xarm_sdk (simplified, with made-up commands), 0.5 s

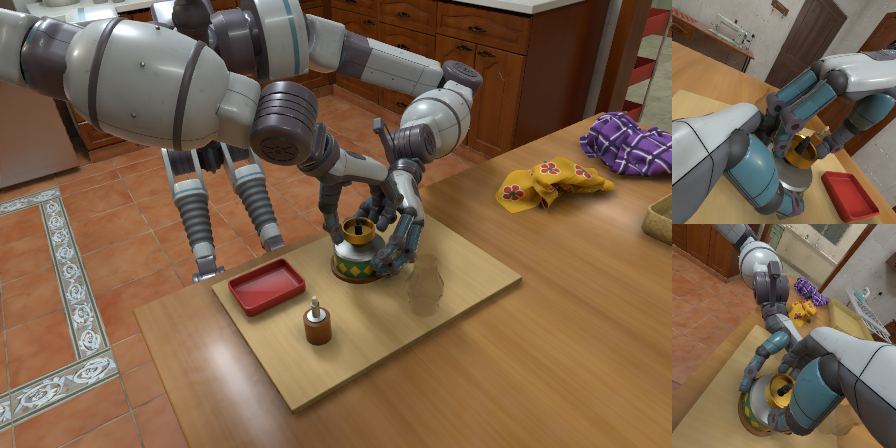R 661 142 917, -1 0 -100, -13 99 0, 58, tips 21 19 153, 34 98 154, 9 97 155. L 658 149 866, 17 -87 -47, -98 -19 -1, 84, tips 22 -7 153, 30 -111 155, 7 -111 154. Base. Camera 1278 -120 1388, -77 28 -57, 38 92 -7
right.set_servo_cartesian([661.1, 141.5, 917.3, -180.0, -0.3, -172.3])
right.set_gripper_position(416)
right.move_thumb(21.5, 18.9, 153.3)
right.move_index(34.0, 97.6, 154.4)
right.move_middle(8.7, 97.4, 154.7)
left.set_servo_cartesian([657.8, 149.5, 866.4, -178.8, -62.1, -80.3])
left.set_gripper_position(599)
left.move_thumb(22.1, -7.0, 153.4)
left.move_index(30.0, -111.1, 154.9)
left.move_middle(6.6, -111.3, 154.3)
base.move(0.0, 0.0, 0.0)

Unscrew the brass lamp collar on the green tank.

right.set_servo_cartesian([661.3, 141.8, 917.2, -180.2, -0.2, -172.4])
right.set_gripper_position(331)
right.move_thumb(21.6, 24.9, 153.3)
right.move_index(34.0, 90.3, 154.4)
right.move_middle(8.7, 89.9, 154.7)
left.set_servo_cartesian([657.5, 149.3, 865.3, -178.8, -62.0, -80.3])
left.set_gripper_position(493)
left.move_thumb(20.4, -24.2, 152.4)
left.move_index(29.4, -100.0, 155.1)
left.move_middle(7.1, -103.4, 154.4)
base.move(0.0, -0.2, 0.0)
